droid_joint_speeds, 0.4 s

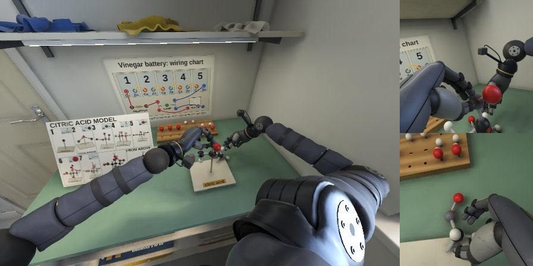R joints -47 61 49 108 81 -62 65, 398 -501 88, 25 66 -71, 57 -69 -45, 44, tips 15 17 124, 24 77 125, 7 76 126, -10 40 66, -21 39 60. L joints 73 -5 -87 91 34 -17 63, 380 -345 226, -15 -73 -67, -40 66 -63, 4, tips 15 -37 125, 23 -56 125, 7 -57 125, -10 -41 66, -22 -39 60. Torso joints 708. Base. Head -42 38. Camera 114 -58 582, 58 -52 -62, -67 -74 0

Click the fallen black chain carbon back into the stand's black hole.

[-0.02, -0.01, -0.01, 0.06, -0.10, 0.03, 0.11, 0.54, 0.000, 0.000, 0.000, 0.000, 0.000, 0.000, 0.000, 0.000, 0.000, 0.000, 0.000, 0.000, 0.000, 0.000, 0.000, 0.00, 0.00, 0.00, 0.00, 0.00, 0.00, 0.00, 0.95, 0.000, 0.000, 0.000, 0.000, 0.000, 0.000, 0.000, 0.000, 0.000, 0.000, 0.000, 0.000, 0.000, 0.000, 0.000, 0.000, 0.000, 0.000, 0.000, 0.00, 0.00]
